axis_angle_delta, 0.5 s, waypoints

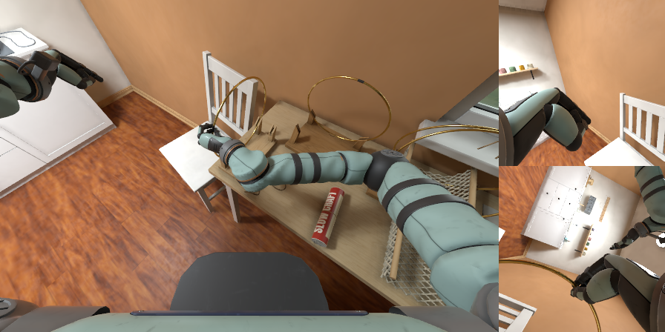R 488 107 993, 94 10 -33, 0 96 29, 0, tips 13 32 105, 18 43 106, 3 44 105. L 510 343 1131, 56 -35 -75, -77 -56 -31, 0, tips 18 -37 68, 15 -40 104, 5 -37 63. Base. Head 0 50. Camera 133 2 1357, 54 0 -84, 0 -100 0

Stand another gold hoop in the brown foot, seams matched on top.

right position: 0.2 -0.2 0.7; rotation: 0.67 0.75 0.00 2.8; thumb: 0.1 1.0 -0.3; index: -0.1 -0.6 -0.3; middle: 0.1 -0.4 -0.1
left position: 0.0 0.0 0.0; thumb: 0.1 -0.1 0.0; index: 0.0 -0.1 0.0; middle: 0.0 0.1 0.0
base: 0.0 0.0 0.0
